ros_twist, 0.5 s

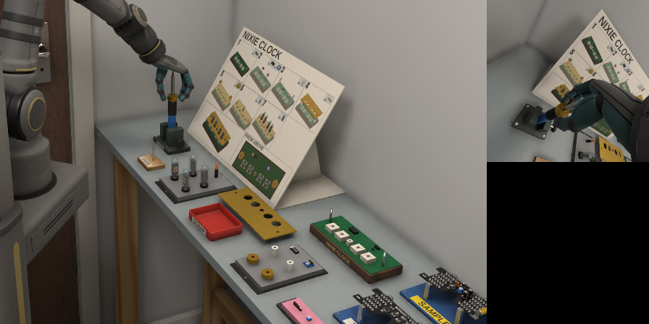R 463 -184 934, -1 1 -100, 53 -85 -1, 29, tips 13 18 105, 20 60 105, 5 61 105. Camera -1169 -741 1659, 87 20 -46, 25 -97 6

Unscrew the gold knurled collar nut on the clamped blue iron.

twist: {linear: {x: 0.000, y: 0.001, z: -0.001}, angular: {x: -0.01, y: 0.00, z: -1.40}}
gripper: {position: 0.030}
thumb: {thumb_x: 0.000, thumb_y: 0.000, thumb_z: 0.000}
index: {index_x: 0.000, index_y: 0.000, index_z: 0.000}
middle: {middle_x: 0.000, middle_y: 0.000, middle_z: 0.000}
